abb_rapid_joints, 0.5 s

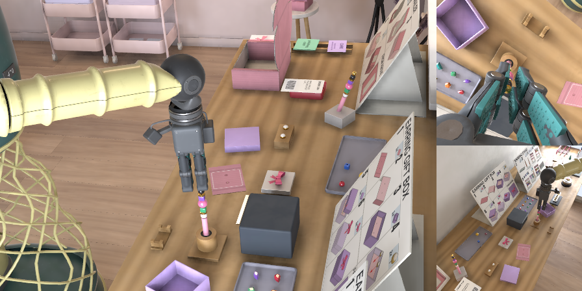R joints 115 54 61 102 102 80 -148, 749 -324 184, 0 -1 -100, -21 98 -1, 11. Torso joints 603. Camera 1055 -1343 945, -20 82 -54, 98 19 -8
MoveAbsJ [115.0,53.7,61.4,102.0,102.3,79.6,-148.3], vmax, fine, tool0;
g_MoveTo 11.2;
Set_torso [603.0];

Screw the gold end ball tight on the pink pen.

MoveAbsJ [116.0,53.1,60.0,102.1,103.0,78.8,-128.1], vmax, fine, tool0;
g_MoveTo 8.6;
